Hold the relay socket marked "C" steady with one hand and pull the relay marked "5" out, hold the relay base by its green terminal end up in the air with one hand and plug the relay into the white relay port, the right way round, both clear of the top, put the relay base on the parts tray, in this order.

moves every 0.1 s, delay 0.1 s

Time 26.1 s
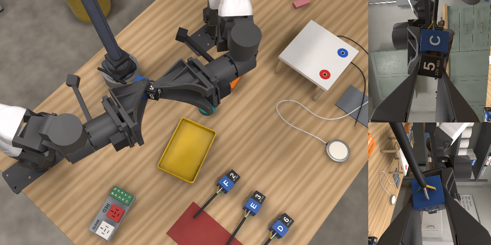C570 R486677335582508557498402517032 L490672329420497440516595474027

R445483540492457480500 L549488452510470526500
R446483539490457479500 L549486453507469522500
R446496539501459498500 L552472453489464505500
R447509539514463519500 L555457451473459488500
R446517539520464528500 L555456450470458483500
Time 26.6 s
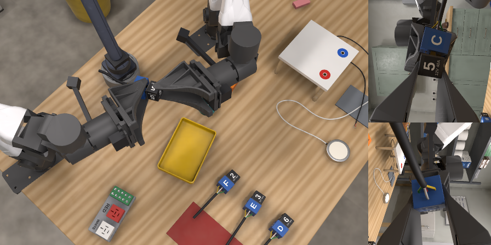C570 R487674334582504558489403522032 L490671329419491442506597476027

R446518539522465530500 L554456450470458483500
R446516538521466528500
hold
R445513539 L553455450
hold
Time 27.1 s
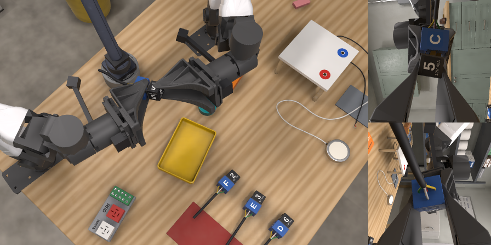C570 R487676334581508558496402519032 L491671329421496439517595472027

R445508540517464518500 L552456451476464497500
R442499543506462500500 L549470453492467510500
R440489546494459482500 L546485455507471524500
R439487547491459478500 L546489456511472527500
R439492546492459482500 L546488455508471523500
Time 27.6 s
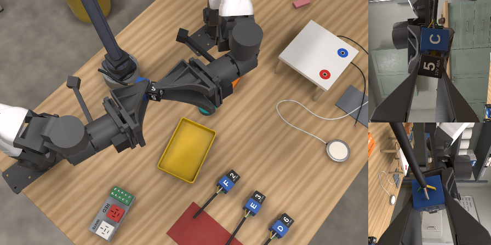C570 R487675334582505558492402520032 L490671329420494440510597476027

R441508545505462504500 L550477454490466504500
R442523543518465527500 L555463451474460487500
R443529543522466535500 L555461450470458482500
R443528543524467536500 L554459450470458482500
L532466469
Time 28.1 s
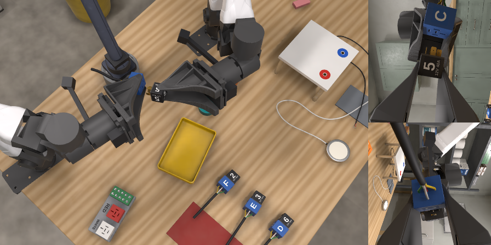C570 R476678343566508575499401512032 L501664320436486424521591465027

hold
R490506505
L504497494498496497500
R494505503503497506500
hold
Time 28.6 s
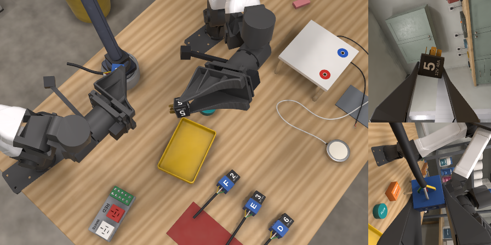C570 R473680345561510579511401504032 L504662317442484420531586460027

hold
R500514491497506511500 L503508485499496488500
R503522479492514518500 L504521474499493477500
R507528465487522525500 L504527464497491467500
R509528453484528530500 L503529459496492459500
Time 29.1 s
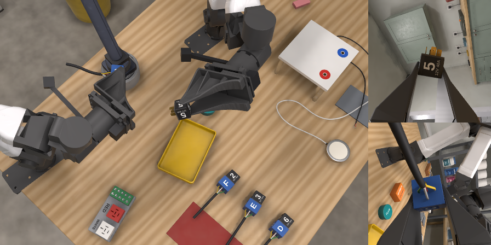C570 R474684342564518575521402506032 L504663314443488419541582459027

R507528447482531532500 L503530460496493455500
R502531445482532535500 L504528464495495452500
R499535444484532538500 L505526470495498451500
R497536444485533540500 L505525475496500450500
R496534443485534539500 L505525480496503450500
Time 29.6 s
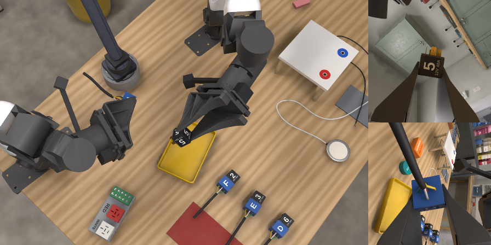C570 R478690324574550544552415509032 L503669303446507416574552457027

R495532443484534538500 L505525485497505450500
R494531445483533536500 L505524490498508450500
R495530447483533536500 L505522494498510451500
R496529447482533535500 L506520497498512451500
R496527446482533535500 L507518500498514452500
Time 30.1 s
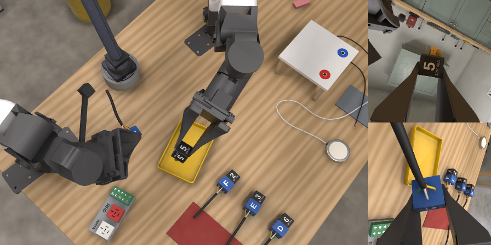C570 R478698310562577515578437500032 L503673298448526418586514450027

R496525445481534534500 L507516503499517452500
R496523443481535533500 L507513505499519453500
R495521443480535533500 L507511508499521454500
R494520444480535533500 L506508510500523455500
R493519445480534533500 L506507513500524456500
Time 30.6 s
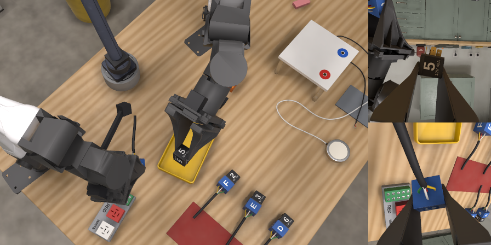C570 R479707293527595482593470479032 L503675299453549427571471435027

R493517446480534532500 L505505514500526456500
R493517447480534532500 L505504515501527457500
R495518447480533531500 L505502516501529458500
R502524445481532528500 L504501516502530459500
R508531445482529525500 L504499518502532461500
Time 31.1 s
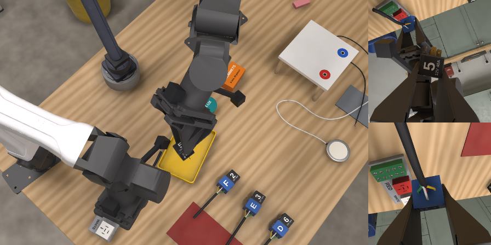C570 R480714279489593465588493454032 L503675302458565436538449423027

R506541455486523519500 L503498519502533462500
R501548468489517513500 L502497520503534463500
R495545480492511509500 L500495519503534465500
R493536489495506505500 L498494517503533468500
R494527494 L497493515502530473500
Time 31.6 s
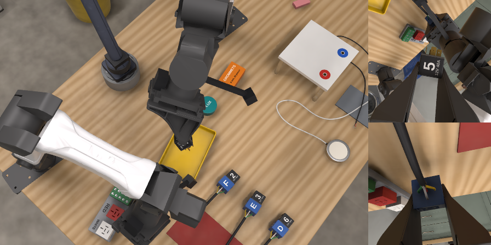C570 R481728268462583460577504436032 L503672307466580450488444418027

R495520495497502502520 L497494512502525478500
L498496509502519484500
L499497506501513488500
hold
hold
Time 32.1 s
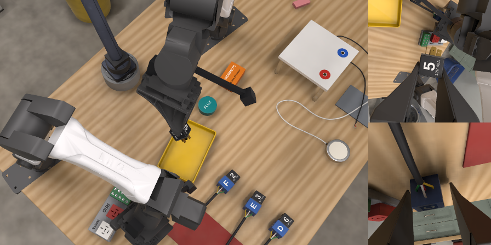C570 R481731267462583459576503435052 L502670310471585457463449423027

R496507497499501502500
hold
L499499498500502498500
hold
hold
R503487502500497501500
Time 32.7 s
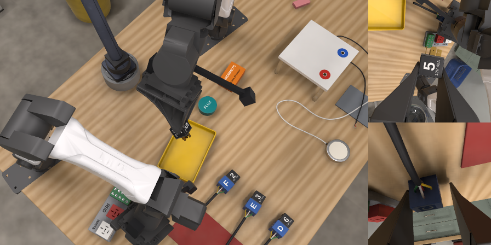C570 R481731267462583459576503435052 L502670311472587459459450423027

R509468507500492500500
R513458508497482499500
R516453507495472497500
R511455508493463496500
R503464508492458497496
R495476508492455499500
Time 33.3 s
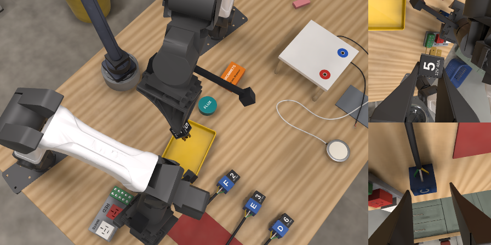C570 R485721270474583451587499451051 L502670311472587459459450423027

R491488509492454501500
R493493511493452501500
R497494512494451499500
R500494512494451498500
R500495513494451497500
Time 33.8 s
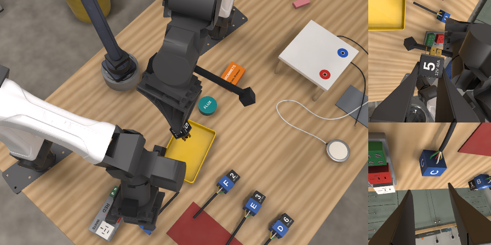C570 R479717275502580440600497500048 L502670311472587459459450423027

R498497512494451497500
R495498510494452498500
R494499511494452498500
R495499512494451498500
R495499515493450498500
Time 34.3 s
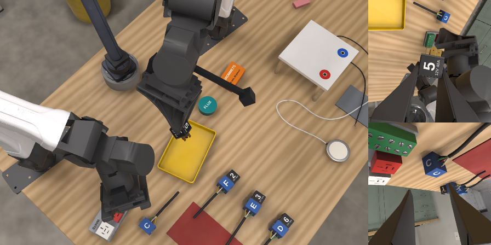C570 R476717279528577443591497540048 L502670311472587459459450423027

R494501517493450498500
R493501517493453497500 L499498498
R490503516494457497500
R484509515496465499500
R478515516498473502500
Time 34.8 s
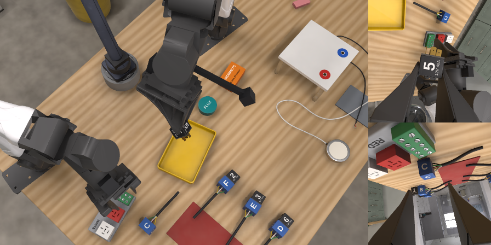C570 R471717283555572458562498578048 L502670311472587459459450423027

R480518516
R484518516500488503500
hold
hold
hold
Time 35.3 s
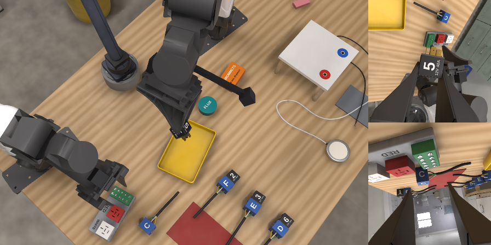C570 R467720286560571465551500586048 L502670311472587459459450423027

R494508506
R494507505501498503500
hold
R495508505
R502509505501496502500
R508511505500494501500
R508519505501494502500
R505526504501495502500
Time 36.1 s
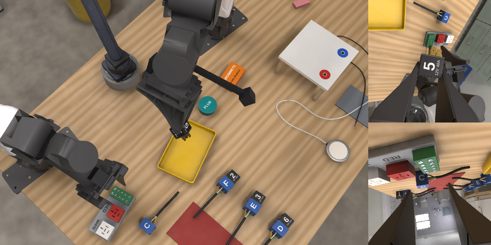C570 R467722287560573466549501587048 L502670311472587459459450423027

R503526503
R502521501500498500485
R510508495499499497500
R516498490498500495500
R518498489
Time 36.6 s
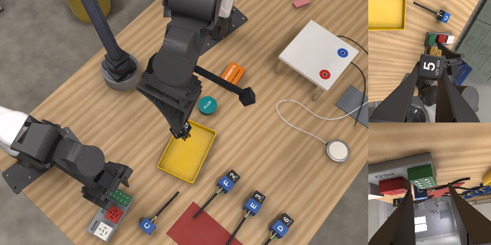C570 R469727287559573467547501588048 L502670311472587459459450423027

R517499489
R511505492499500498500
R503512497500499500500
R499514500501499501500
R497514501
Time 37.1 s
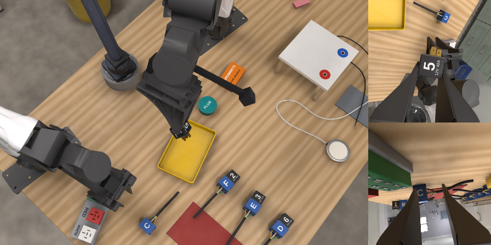C570 R471729285559573467548501588033 L502670311472587459459450423027

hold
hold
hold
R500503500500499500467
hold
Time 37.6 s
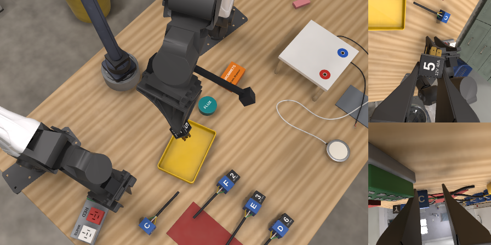C570 R470731285558574468548501588026 L502670311472587459459450423027

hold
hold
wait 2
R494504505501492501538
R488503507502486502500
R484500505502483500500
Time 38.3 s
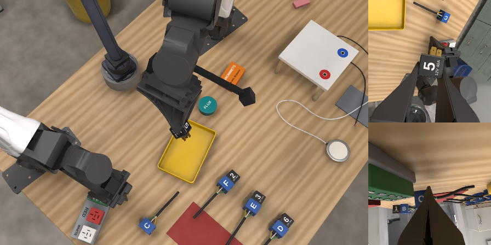C570 R470731285559575468547501588014 L502670311472587459459450423027

R481496501502483499500
R484491496500485498500
R490487494499488497500
R494488496
R498489498
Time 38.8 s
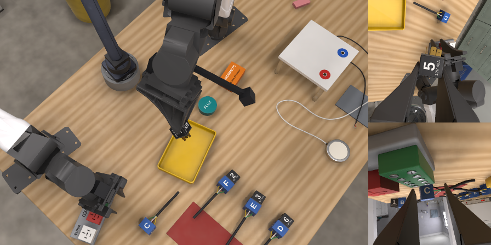C570 R466728282564572473538501593038 L502670311472587459459450423027

hold
R503490499
hold
hold
R496498505502497499500
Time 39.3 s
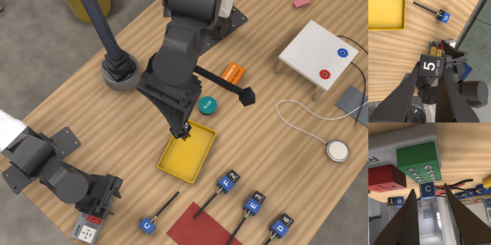C570 R465727282566572477533501594038 L502670311472587459459450423027

R489503510504497500500
R486504512504497500500
R485505514
R484510515504496501500
R484515515
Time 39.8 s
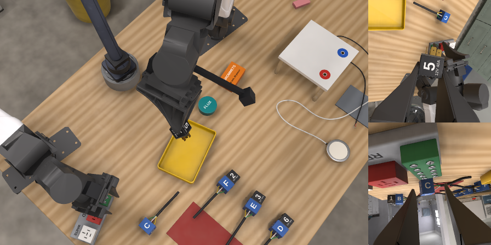C570 R464726282568570477532500595038 L502670311472587459459450423027

R483517514
R485517512503498502500
R487515510503499502500
R489514509
R490512508
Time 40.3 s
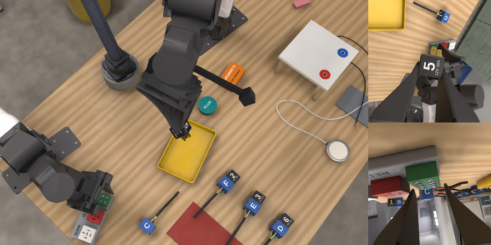C570 R460729284568570479531499595038 L502670311472587459459450423027

hold
hold
hold
hold
R494508506502499502462
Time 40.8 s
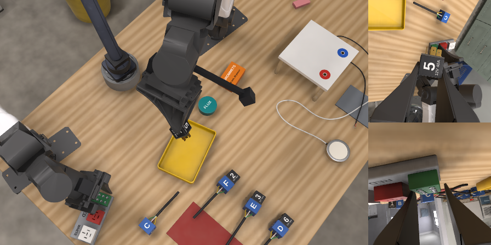C570 R460729285568570479531498595038 L502670311472587459459450423027

hold
hold
hold
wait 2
R510490494498499501500 L495504495499500499500
R523474483493497499500 L491508492499500500500
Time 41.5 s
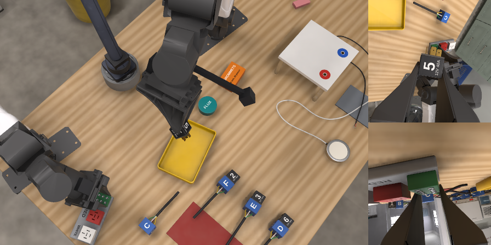C570 R459729285568570479531498595025 L502670311472587459459450423027

R531463479487489501500 L487511490
R536453477480481501500 L484513489499501500500
R535447478472474499500 L483516489
R529451485467469498500 L483517489500501499500
R517469496467467501500 L483515490500501499500
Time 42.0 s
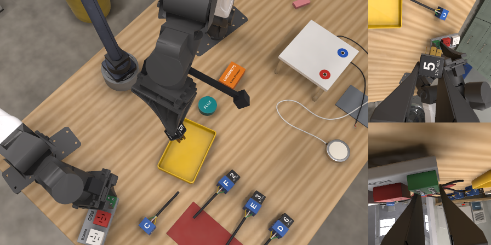C570 R468720282569570482514512598025 L498672309471586459458450425027

R507485504469466504500 L484514490499502499500
R502491508469465506500 L484514489
R500493509469465506500 L484514490499502499500
R499496509469464507500 L484515490
R498497510470464507500 L484515490500502499500
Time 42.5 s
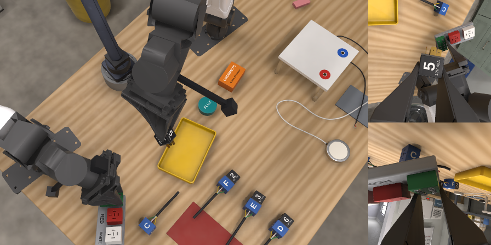C570 R470715285573567487482538591025 L493674308470586459456449426027

R498499511470464507500 L484514491
R499499512469464507500 L484514491500502499500
R499499513469463507500 L483514491
R499499513469463507500 L483512490499502500500
R499499512469464506500 L484512490
